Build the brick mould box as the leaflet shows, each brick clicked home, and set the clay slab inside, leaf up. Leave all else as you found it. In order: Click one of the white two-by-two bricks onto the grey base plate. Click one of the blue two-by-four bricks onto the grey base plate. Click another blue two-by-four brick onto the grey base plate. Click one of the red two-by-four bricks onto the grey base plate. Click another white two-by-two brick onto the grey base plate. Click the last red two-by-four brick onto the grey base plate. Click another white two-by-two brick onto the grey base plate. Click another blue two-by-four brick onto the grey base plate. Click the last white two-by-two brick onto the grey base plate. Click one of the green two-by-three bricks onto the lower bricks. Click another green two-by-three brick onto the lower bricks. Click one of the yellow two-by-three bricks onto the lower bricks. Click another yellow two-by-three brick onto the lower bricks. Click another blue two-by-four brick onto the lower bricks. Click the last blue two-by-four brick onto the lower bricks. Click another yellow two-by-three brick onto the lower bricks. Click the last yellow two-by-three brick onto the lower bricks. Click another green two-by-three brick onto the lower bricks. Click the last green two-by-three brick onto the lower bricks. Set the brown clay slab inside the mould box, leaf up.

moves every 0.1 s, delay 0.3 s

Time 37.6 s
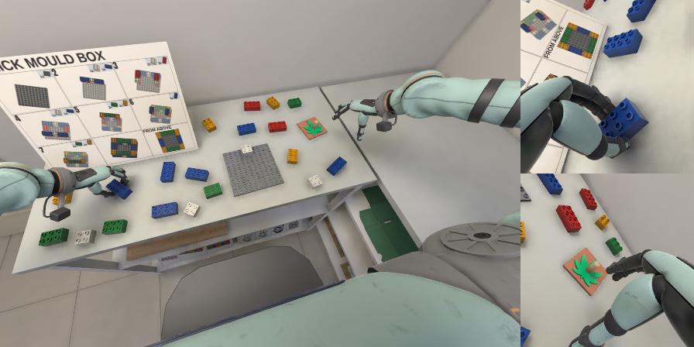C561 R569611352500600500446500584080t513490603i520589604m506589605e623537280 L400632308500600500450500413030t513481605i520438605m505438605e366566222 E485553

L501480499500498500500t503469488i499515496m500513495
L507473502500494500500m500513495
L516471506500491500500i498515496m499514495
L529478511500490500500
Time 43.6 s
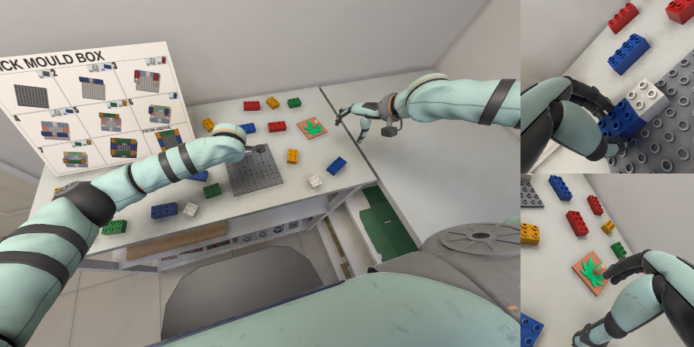C561 R568609346500600500442500582067t513498605i520577606m505580605e623531276 L480632340503600502532501405029t512480604i520439605m504439605e421591279 E485553

R497526488499495500500t500512500i500495500m500494500 L498478499500501501500t501509500i500492500m501492500
R499524495500496500500t500501500i500500499m500499500 L495470498500506501500i500496500m501496500
R499517497500497500500t500509499i500495499m500494499 L489465494500510500500m501500501
R498508497t500496500i500502500m500501500 L475467488500513500500
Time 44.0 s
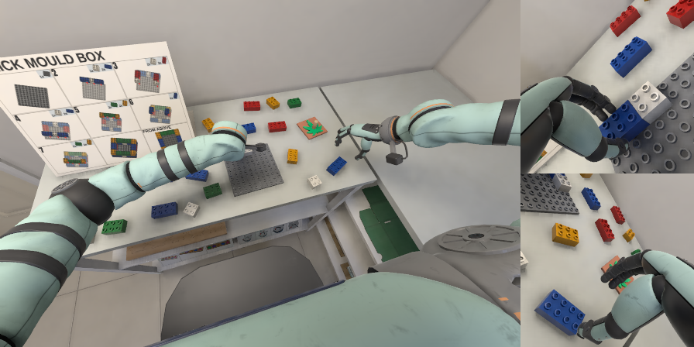C561 R567614334500600501435499576055t513505605i520572606m505574605e623528274 L481630340503600502532501405033t512482604i520437605m504436605e421589281 E485553

Rt500497500m500501500 L462472483500516500500
Rm500502500 L455482479499517501500
R499499499 L451491478499517501500
L450497478499517500500
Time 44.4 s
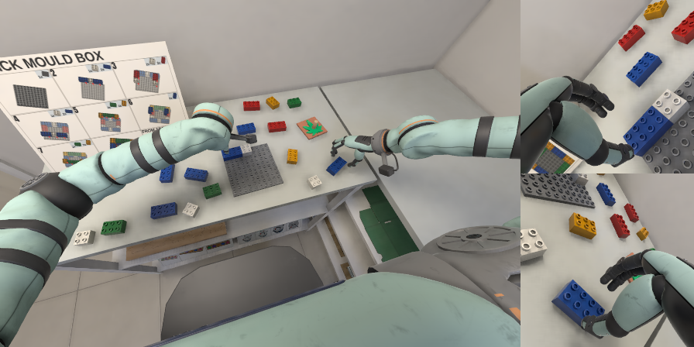C561 R566624332500600500431500572043t513513604i520568605m505569605e623534275 L475615338502600502518502402047t513490604i520431605m505431605e411584280 E485553

L450499478499516501500
L450499478499516501500
L450499478499517500500
L452500478499516500500
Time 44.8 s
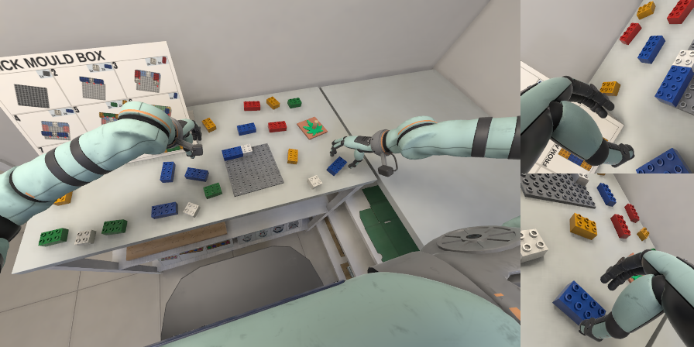C561 R566624332500600500431500572050t513508605i520571605m505571605e624534276 L455610329502600502492502400047t513490604i520431605m506431606e389581266 E485553

L456500480499515501500
L462502483500513501500
L469504487500510500500
L479509491499508500500
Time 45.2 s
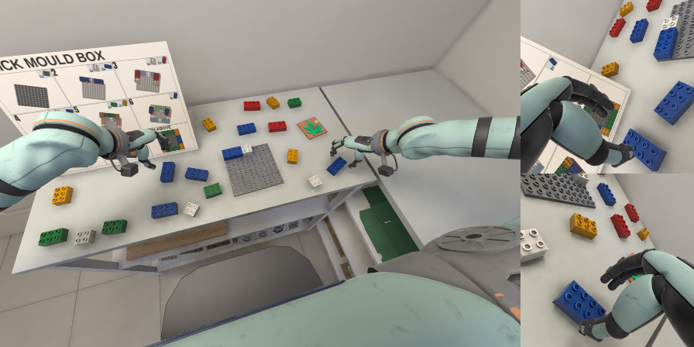C561 R566624332500600500431500572050t513508605i520571605m505571605e624534276 L433610320501600501468501405047t513490604i520431605m506431606e374574245 E485553

L488512494500506501500
L495508497500503501500
hold
L500499499
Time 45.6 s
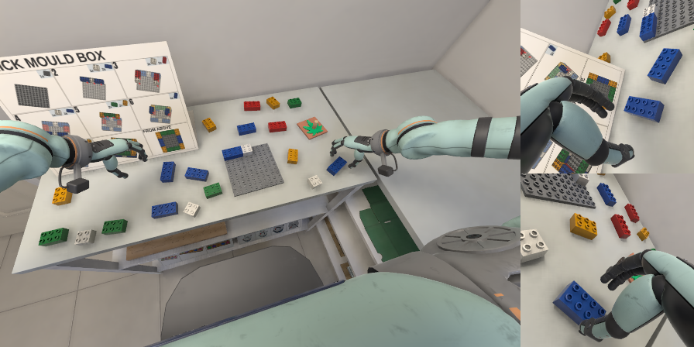C561 R566624332500600500431500572050t513508605i520571605m505571605e624535276 L420613314501600500452501412047t513490604i520431605m506431606e368569232 E485553

hold
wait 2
R500498498
R500497498 L501499499
hold
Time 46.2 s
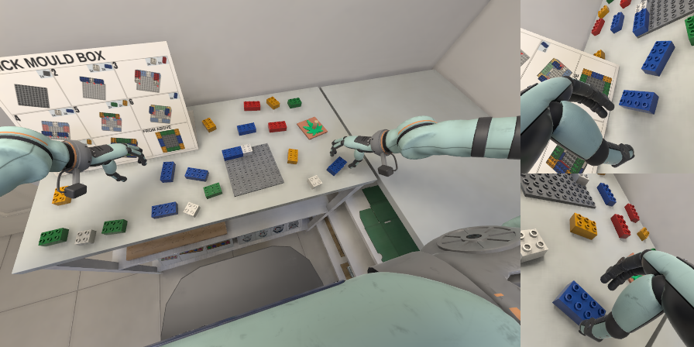C561 R566624332500600500431500572050t513508605i520571605m505571605e624534276 L419615313500600500450500413047t513490604i520431605m506431606e368569231 E485553

hold
hold
R499506499t500501500
R499513499500501500500t500508500i500496500m500497500
R500515499t500502500i500498500m500498500
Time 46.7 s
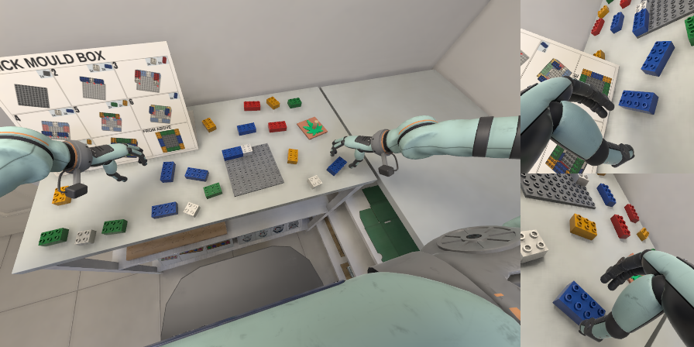C561 R566624332500600500431500572050t513508605i520571605m505571605e624534276 L419615313500600500450500413047t513490604i520431605m506431606e368570231 E485553

R500514499t500505500i500498500m500498500
R500510499t501513498i500493499m500493499
R500505499t500504500i500495500m500495500
R500502499t500504500i500495500m500496500
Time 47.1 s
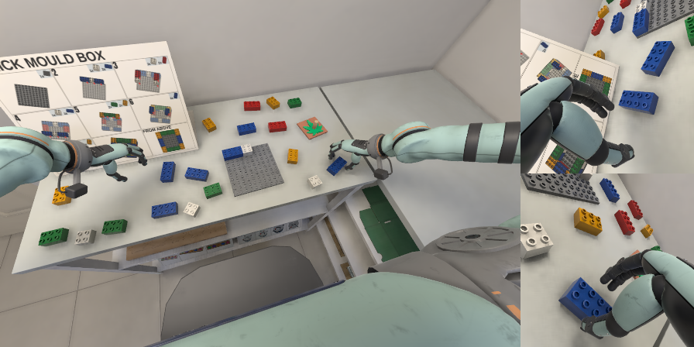C561 R566629332500600500431500573044t513512605i520569605m505569605e625539277 L419615313500600500450500413047t513490604i520431605m506431606e368570231 E485553

Rt499502501i500496501m500496501
Ri500495500
Rt500504500i500495500m500496500
Rt500502500i500498500m500499500
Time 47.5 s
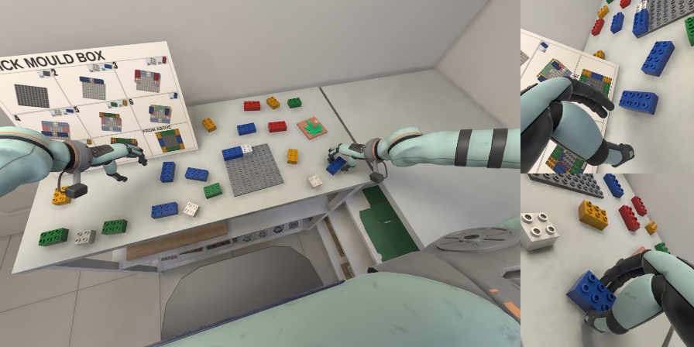C561 R566632332500600500431500573032t513519604i520564605m505564605e625542277 L419615313500600500450500413047t513490604i520431605m506431606e368570231 E485553

R500497499t501514496i500493498m500494498
R500489499t503525491i499488496m500489496
R498480499500501500500t504532487i498484495m499486494
R491473500500503500500t503530488m499486495
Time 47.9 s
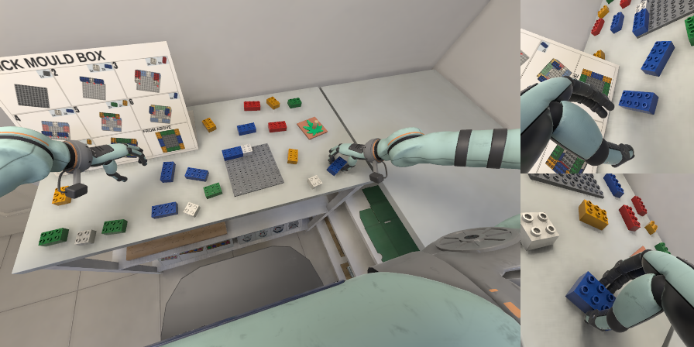C561 R566632332500600500431500573029t513519605i520560606m505561605e625542278 L419615313500600500450500413047t513490604i520431605m506431606e368570231 E485553

R482472503500505500500i498483496m499485495
R468479507500507500500
R457487511500509501500
R452493513501510501500
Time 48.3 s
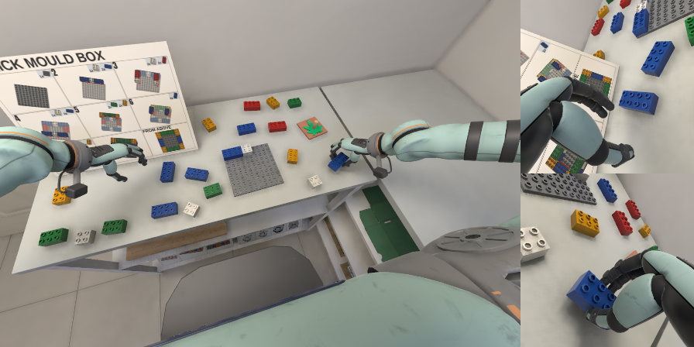C561 R565625332500600500433500574025t513522604i520560605m505560605e624537277 L419615313500600500450500413047t513490604i520431605m506431606e368570231 E485553

R450496513501509500500
R450498513500509500500
R449498512500510500500
R449498512501509500500
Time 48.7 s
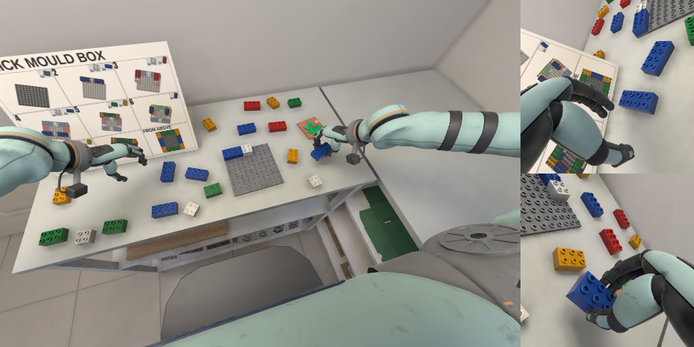C561 R548619337500600500443500582025t512522604i520560606m505560605e622550285 L419615314500600500450500413047t513490604i520431605m506431606e368570231 E485553

R450499512501509500500
R453500511501509500500
R458502510501508500500
R470510507501506500500e466514515
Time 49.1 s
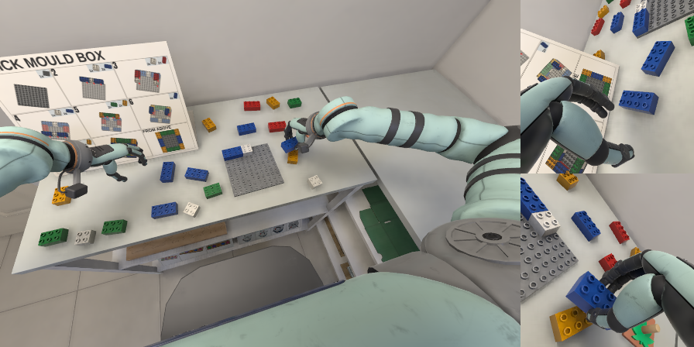C561 R525619343500600499456500590025t512522604i520560606m505560605e608570301 L419615313500600500450500413047t513490604i520431605m506431606e368570231 E485553

R482518504501505500500
R493520501
R499517499
R501510499
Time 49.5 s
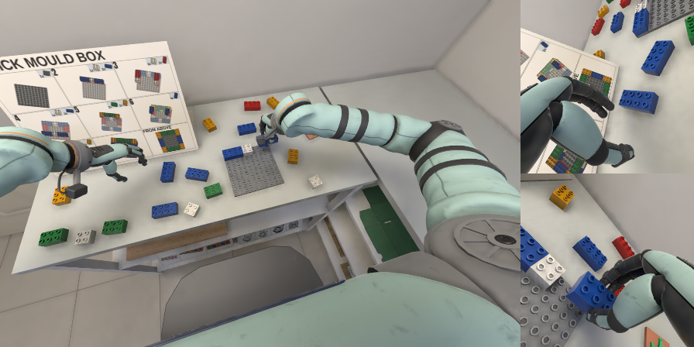C561 R508620347500600500466500594025t512522604i520560606m505560605e589579311 L419616313500600500450500413047t513490604i520431605m506431606e369569231 E485553

hold
hold
Rt505530488i498484495
hold
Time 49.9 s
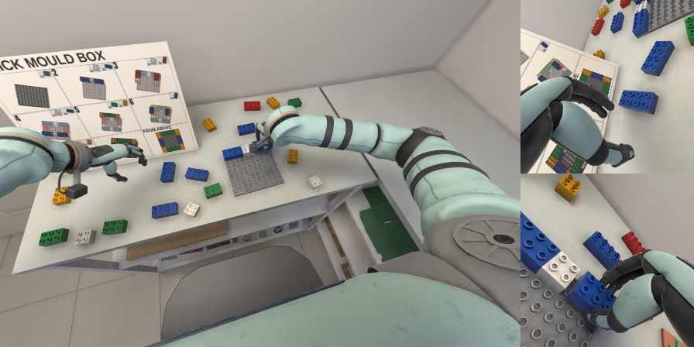C561 R505629348500600500469500595025t512522604i520560606m505560605e586583311 L419616313500600500450500413047t513490604i520431605m506431606e369570231 E485553

hold
hold
R502498499
hold
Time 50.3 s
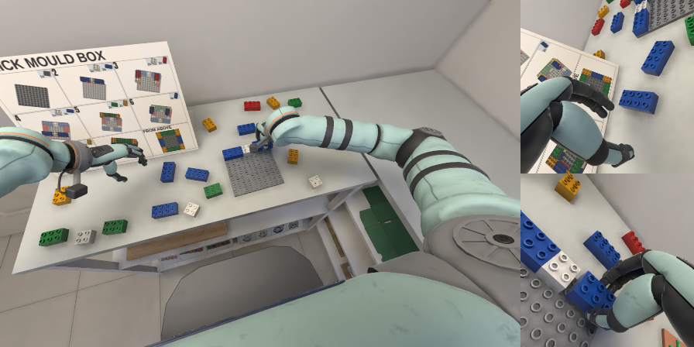C561 R505629348500600500469499595025t513522605i520560606m505560605e587583311 L419616313500600500450500413047t513490604i520431605m506431606e369570231 E485553

hold
hold
R497500499
R494501499
R495501499
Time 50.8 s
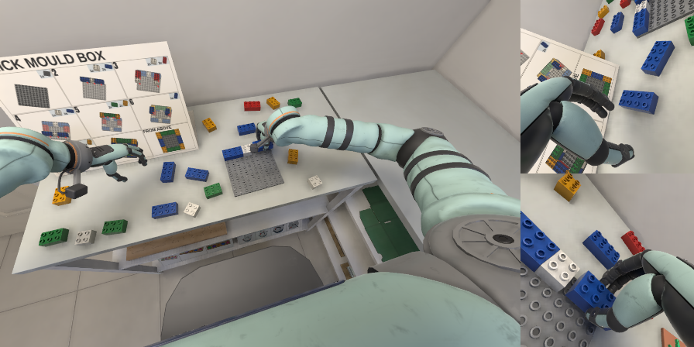C561 R506629348500600501469499595025t514522605i520560606m505560605e587583311 L419616313500600500450500413047t513490604i520431605m506431606e369570231 E485553

hold
R500500499
R501501499
R501501499
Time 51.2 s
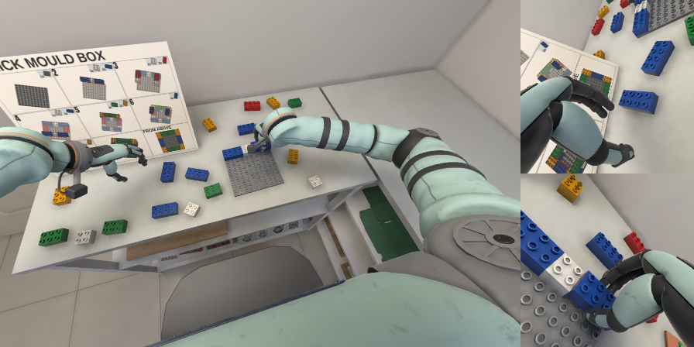C561 R504630348500600500469500595025t514522605i520560605m505560605e585584311 L419616313500600500450500413047t513490604i520431605m506431606e369570231 E485553

R501502499t502530487m499487495
R501504499
R501507499
R501512499
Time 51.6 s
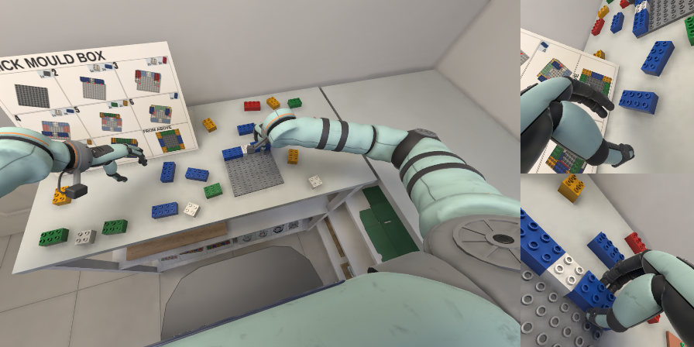C561 R504630348500600501469499595025t514522605i520560605m505560605e585584311 L419616313500600500450500413047t513490604i520431605m506431606e369570231 E485553

R501515499 L501499501
R502515499
hold
R502509499
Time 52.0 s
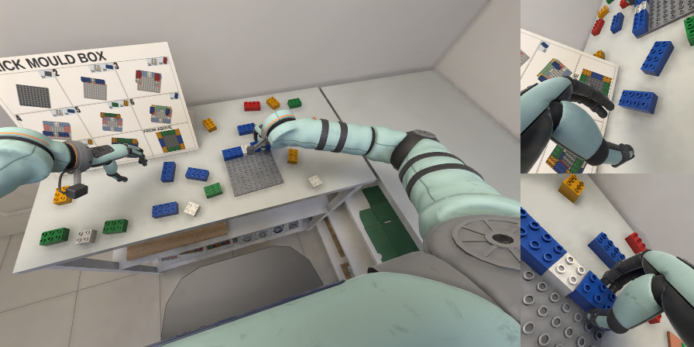C561 R503631349499600501469499595025t513522604i520559605m505560604e585585312 L419616314500600500450500413047t513490604i520431605m506431606e369570232 E485553

hold
R502507499
R502504499
R502501499t502523492i499488497m500490497
R502500499t501508498i500496499m500496499
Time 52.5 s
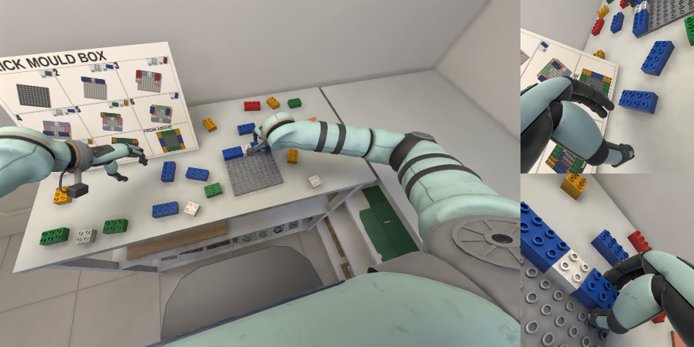C561 R503633349500600501469499595025t513522604i520559605m505560604e585586311 L419616314500600500450500413047t513490604i520431605m506431606e369570232 E485553

R502499499t500499500i500501500m500501500
Rt500499500i500501500
R501498499t499498500i500502500m500502500
R501496498t499498500i500502500m500502500
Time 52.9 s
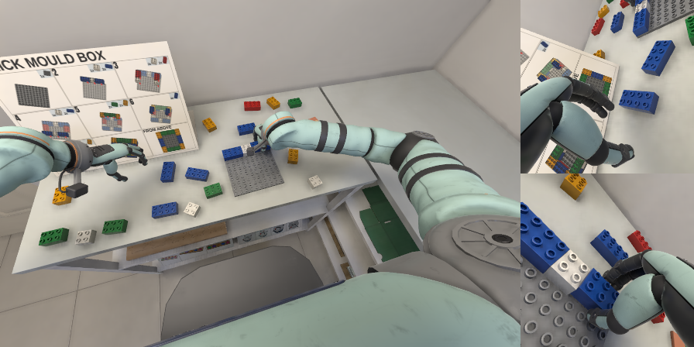C561 R503632348500600501469499595026t513521604i520560605m505560604e585586311 L419616314500600500450500413047t513490604i520431605m506431606e369570231 E485553

R501494498t500493500i500505500m500506500
R501493499t500491500i500506500m500508500
R501494499500499500500t500493500i500504500m500505501
R501496499t500497500m501501501
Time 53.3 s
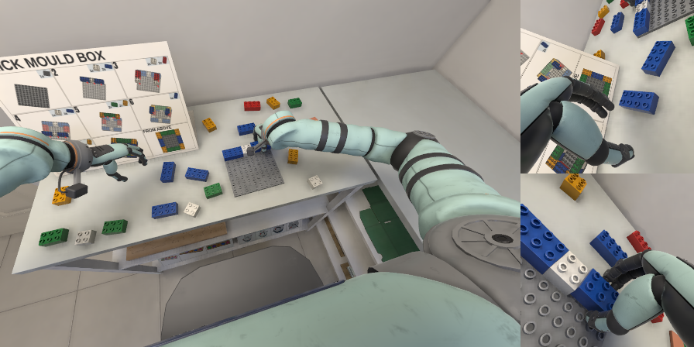C561 R504631348500600501469499595032t512519604i520563605m505563604e585585310 L419615313500600500450500413047t513490604i520431605m506431606e369570231 E485553

hold
hold
Rt500504500i500497500m500497500
Rt500506500i500495500m500495500
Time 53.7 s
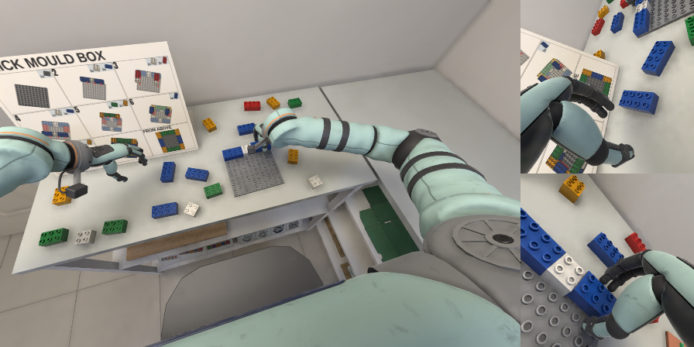C561 R504630348500600500468500595044t512511604i520567605m505568605e585584311 L419616313500600500450500413047t513490604i520431605m506431606e369570231 E485553

Rm500495500
Rt500504500i500495500m500495500
Rt500504500i500495500m500495500
Ri500495500m500495500
Rt500503500i500495500m500495500
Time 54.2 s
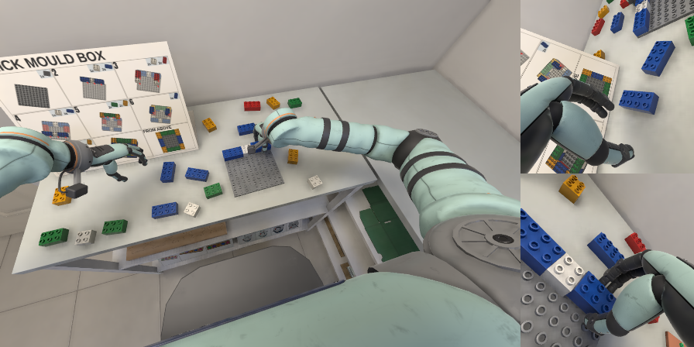C561 R504630348500600500468500595034t513516604i520563605m506563605e585584311 L419616313500600500450500413047t513490604i520431605m506431606e369570231 E485553

Rt500504499i499497499m500498499
Rt501516496i499493498m499493497
Rt503527491i498488496m499488495
Rt503530489i498486496m499487495
Ri498485495m500486494
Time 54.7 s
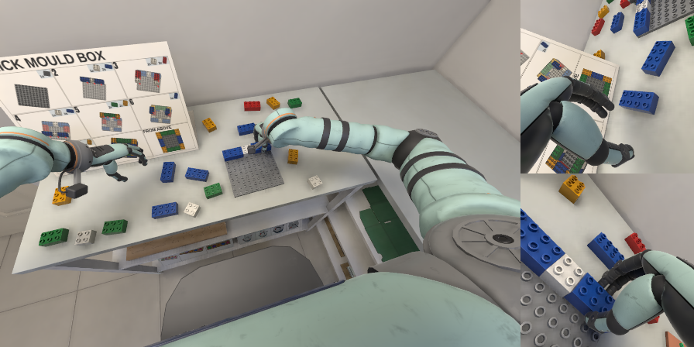C561 R504630348500600500468500595028t513518604i520559605m505559605e585584311 L419616313500600500450500413047t513490604i520431605m506431606e369570231 E485553

R500498499
R500496499
R501495499t503529489i499485496m499486495
hold
hold
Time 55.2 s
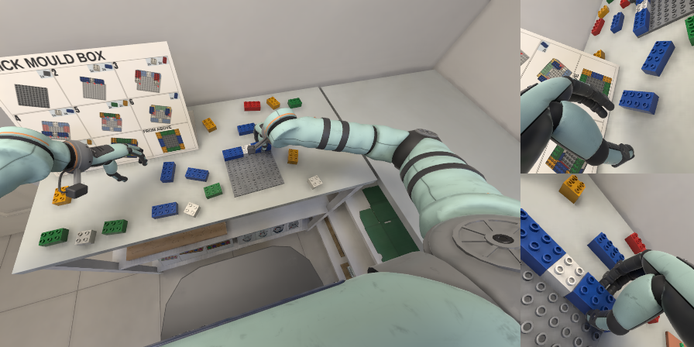C561 R504630348500600500468500595026t512520604i520558605m506558605e585584311 L419616313500600500450500413047t513490604i520431605m506431606e369570231 E485553

hold
R500500500500501500500
R499501500
R499501499
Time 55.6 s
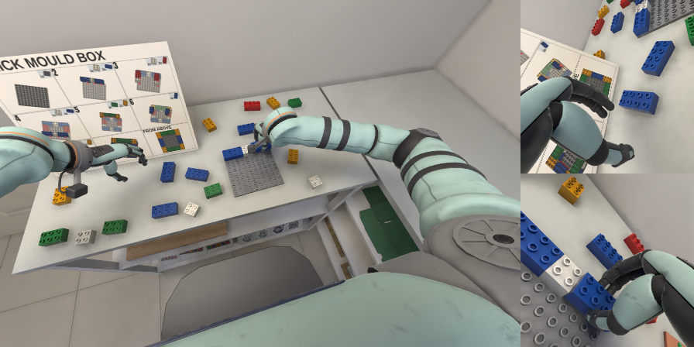C561 R504629348500600500468499595026t512520604i521558605m505559605e585584311 L419616313500600500450500413047t513490604i520431605m506431606e369570231 E485553

R500501499
R501501499
R501501499
R501504499
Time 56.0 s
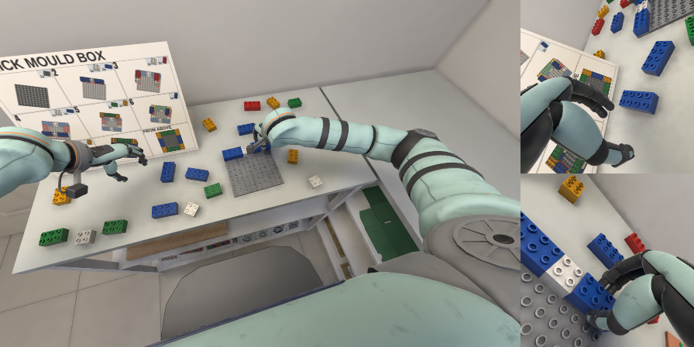C561 R503630348500600500469500595026t512520604i521558605m505559605e585585311 L419616313500600500450500413047t513490604i520431605m506431606e369570231 E485553

R501507499
R501511499
R501514499
R501513499
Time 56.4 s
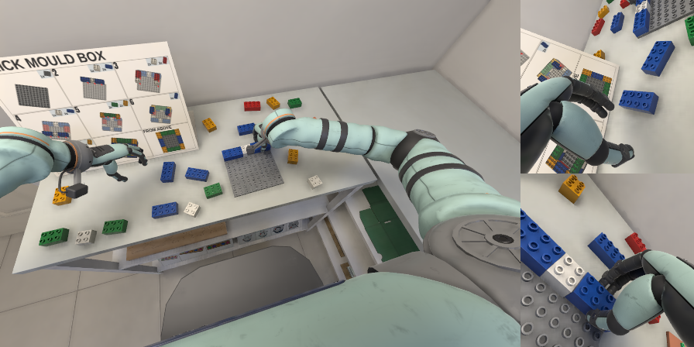C561 R503630348500600501469499595025t512520604i521558605m505558605e585585311 L419616314500600500450500413047t513490604i520431605m506431606e369570231 E485553

hold
hold
R501503499t503522493i498489497m500489497
R501498499t501508498i499496499m500496499
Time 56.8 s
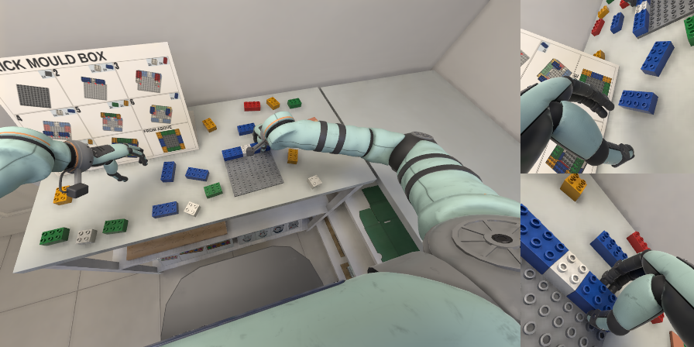C561 R503632349500600501469499595025t512520604i520558605m505558604e584586311 L419616314500600500450500413047t513490604i520431605m506431606e369570232 E485553

R501498499t500499500i500501500m500501500
R501497499t500499500
R501496498t500499500i500502500m500502500
R501493498t500499500i500502500m500502500
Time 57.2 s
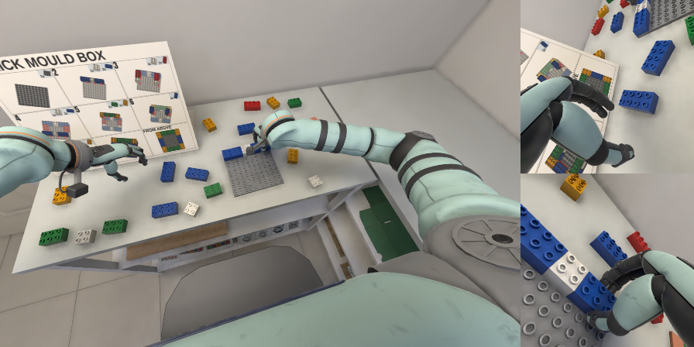C561 R503631348500600500469500595027t512519604i520558605m505558605e584586311 L419616314500600500450500413047t513490604i520431605m506431606e369570231 E485553

R501485499t500495500i500506500m500506500
R502478502500501501500t500496500i500504500m500504500e501486507
R509476512500503500500t501492500i500509500m500509500e504483507
R516479523500504500500
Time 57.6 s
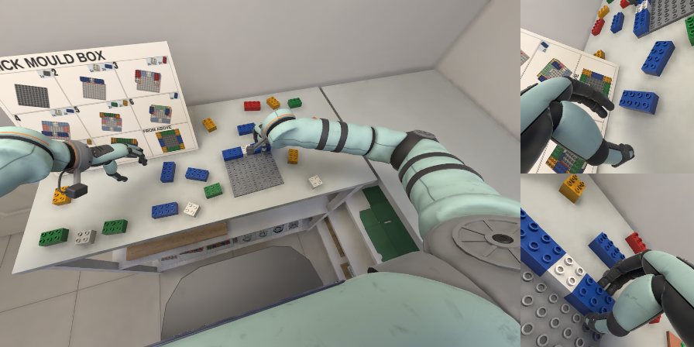C561 R503629348500600500469500595031t512517604i520561605m505561605e585585311 L419615313500600500450500413047t513490604i520431605m506431606e369570231 E485553

R523487533500505500500
R527495538500506500500
R525498537500505500500
R521500531500504500500
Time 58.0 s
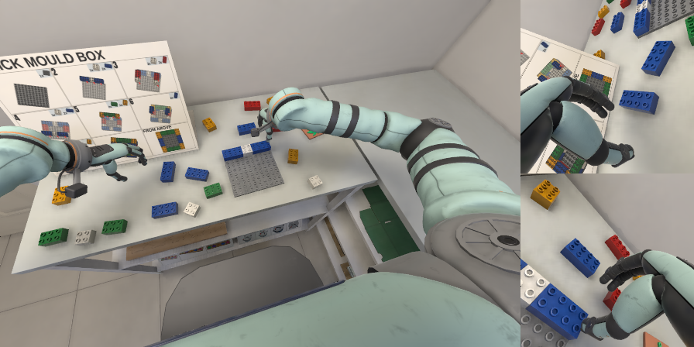C561 R507621353500600501472499596046t512510604i520568605m505569605e587579313 L419615313500600500450500413047t513490604i520431605m506431606e369569231 E485553

R514506521501503500500
R508510511501502500500
R504507504
hold
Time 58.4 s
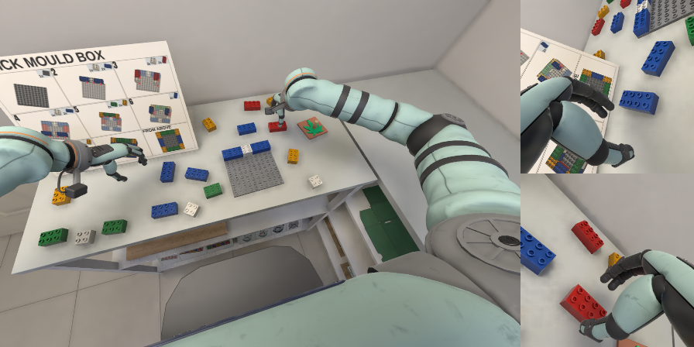C561 R517620369500600500480500598049t513508604i520570605m505571605e589575313 L419615313500600500450500413047t513490604i520431605m506431606e369569231 E485553

hold
hold
R500506499500501500500t500502500i500499500
R500514499t500508500i499496500m500497500
R501516499t500503500i500497500m500498500
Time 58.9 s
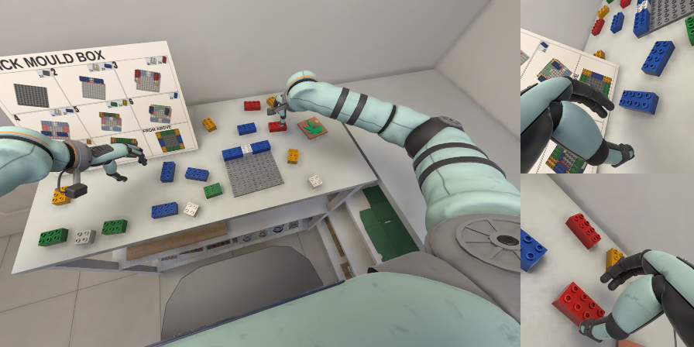C561 R519623373500600500481500598049t513508604i520570605m505571605e589577312 L419615313500600500450500413047t513490604i520431605m506431606e369569231 E485553

R500514499t500504500
R500510498t501513498i500493499m500493499
R501506499t500504500i500495500m500496500
R501502499t500503500i500495500m500496500
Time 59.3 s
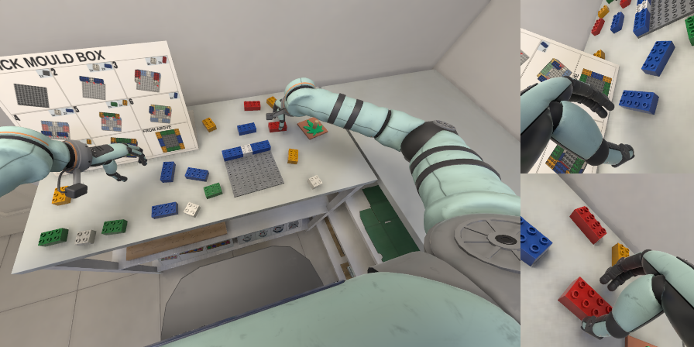C561 R519628373500600500482500598044t513512604i520568605m505569605e589579311 L419615313500600500450500413047t513490604i520431605m506431606e369569231 E485553

Rt499501501i500496501m500496501
hold
Ri500495500m500496500
Rt500498500i500500499m500495500
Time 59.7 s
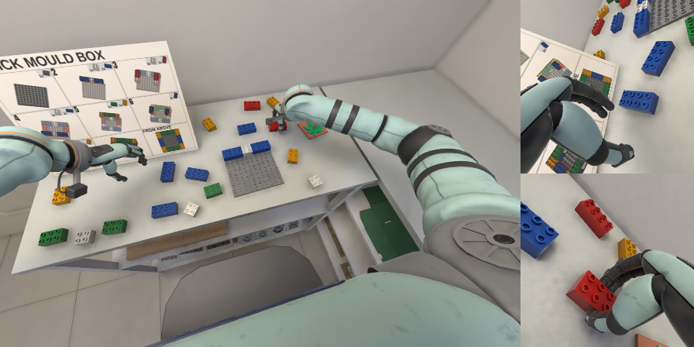C561 R519632372500600500482500598032t513519604i520563605m505564605e588581311 L419615313500600500450500413047t513490604i520431605m506431606e369569231 E485553

R500497499t501509498i499495499m500496499
R500490499500499500500t502521494i499490498m500492497
R500482499500496500500t503532488i498484496m499488495
R500481497500490500500m499487495
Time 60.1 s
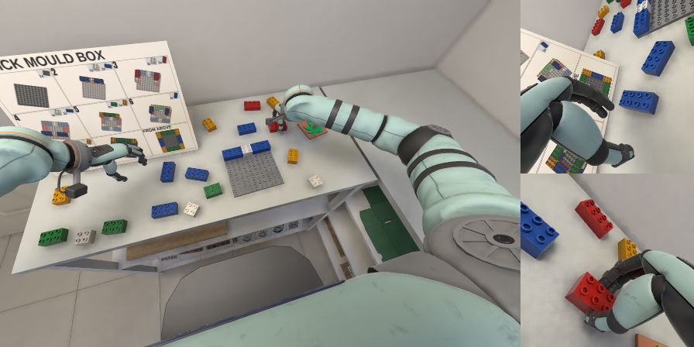C561 R519632372500600500482500598029t512518605i520560605m505561605e588581311 L419615313500600500450500413047t513490604i520431605m506431606e369570231 E485553

R500483494500484500500i498483495m499486495
R500485491500482500500
R498488489500482500500
R497491486500482500500
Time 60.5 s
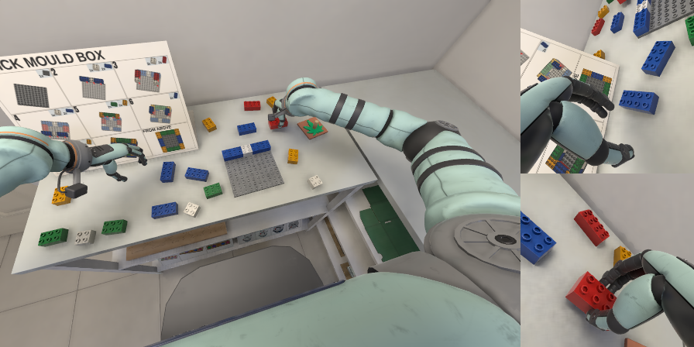C561 R519627372500600500475500597026t512521604i520559605m505560605e590578311 L419615313500600500450500413047t513490604i520431605m506431606e369570231 E485553

R498493486500483500500
R499496491500489500500
hold
hold
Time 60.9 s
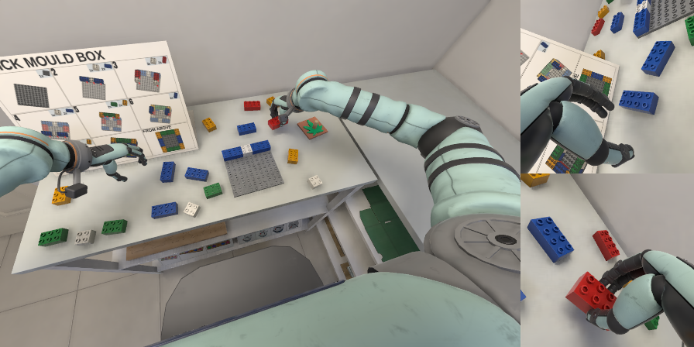C561 R518622368500600501452500588025t512521604i520559605m505560605e595574310 L419615313500600500450500413047t513490604i520431605m506431606e369570231 E485553

R500499499499500501500
hold
R501498499
R501498498500499500500
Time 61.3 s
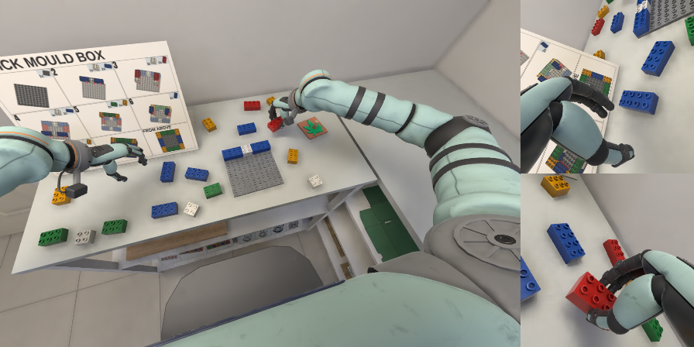C561 R518621365500600501441499581025t512521604i520559605m505560605e596573309 L419615313500600500450500413047t513490604i520431605m506431606e369570231 E485553

R499498492500493500500
R498497486500486500500
R498497484500482501500
R497498484500482501500
